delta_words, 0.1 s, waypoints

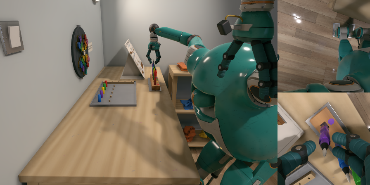R 108 300 1452, 0 100 2, 81 1 -58, 23, tips 0 -20 145, 12 20 146, -12 20 147. L 237 132 433, 0 100 0, -25 0 97, 126, tips 0 75 145, 12 -74 147, -12 -74 147. Base. Camera 441, 0 35 94, 100 0 0

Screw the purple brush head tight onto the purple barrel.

R near 1 tipnear 1 ccw 27t500500500i500500500m500501500 L right 0 tipaway 0 B500500500
